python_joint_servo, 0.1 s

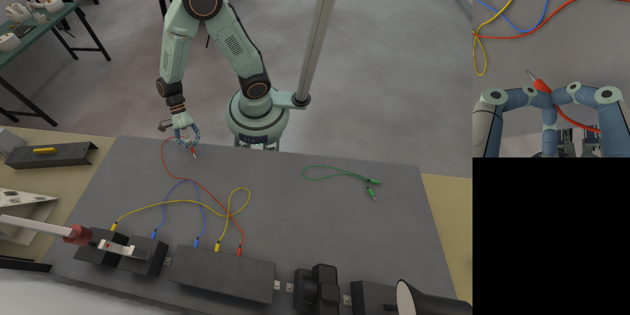R joints 69 13 137 63 55 30, 226 -229 53, 54 29 -79, -69 -38 -61, 1, tips 0 -7 130, 9 3 132, -9 3 132. Torso joints 205. Base. Camera 683 114 753, -51 -18 -84, -18 98 -9
arm.servo_j([1.202, 0.224, 2.400, 1.105, 0.954, 0.529])
arm.gripper.move(0.001)
arm.move_thumb(0.000, -0.007, 0.130)
arm.move_index(0.009, 0.003, 0.132)
arm.move_middle(-0.009, 0.003, 0.132)
torso.move(0.205)
base.move(0.000, 0.000, 0.000)

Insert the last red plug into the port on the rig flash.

arm.servo_j([1.203, 0.225, 2.399, 1.105, 0.956, 0.529])
arm.gripper.move(0.000)
arm.move_thumb(0.000, 0.001, 0.125)
arm.move_index(-0.007, -0.004, 0.119)
arm.move_middle(0.007, -0.004, 0.120)
